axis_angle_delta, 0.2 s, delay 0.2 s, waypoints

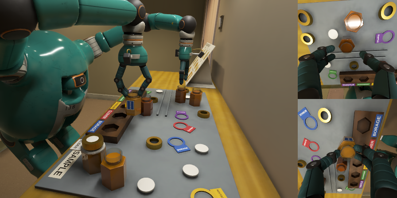R 459 -109 143, 0 0 -100, -98 -21 0, 29, tips 0 -24 145, 12 23 147, -12 23 146. L 586 197 123, 0 0 -100, 0 -100 0, 59, tips 0 38 146, 12 -37 146, -12 -37 146. Base. Camera 664 -628 330, -26 90 -36, 96 29 2

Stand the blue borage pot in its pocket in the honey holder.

right position: -1.2 -1.4 0.4; rotation: 0.00 0.00 -1.00 23.0; gripper: 1.4; thumb: 0.0 2.3 -0.9; index: 0.0 -1.9 -0.7; middle: 0.0 -1.8 -0.6
left position: 0.0 0.0 0.1; rotation: -0.22 -0.96 0.17 0.2; gripper: 5.9; thumb: 0.0 0.0 0.0; index: 0.0 0.0 0.0; middle: 0.0 0.0 0.0
base: 0.0 0.0 0.0
